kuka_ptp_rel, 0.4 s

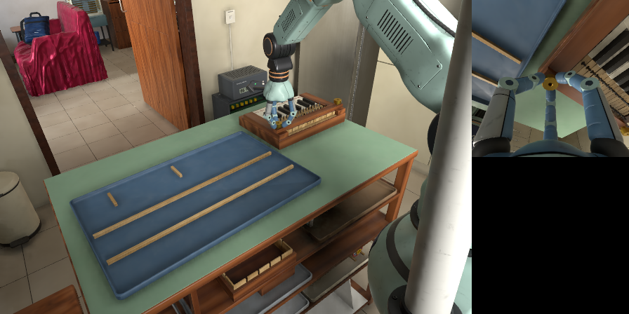R joints 10 45 81 2 48 71, 573 -108 905, 0 0 -100, 13 -99 0, 21, tips 0 -18 146, 16 9 146, -16 10 146. Torso joints 305. Base. Camera -159 542 1415, 70 -46 -55, -57 -82 -5

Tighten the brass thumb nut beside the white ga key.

PTP_REL {A1 0.03, A2 0.03, A3 -0.03, A4 0.02, A5 0.00, A6 36.68}
GRIP(6.3)
SET_index({index_x -1.0, index_y 0.6, index_z -0.9})
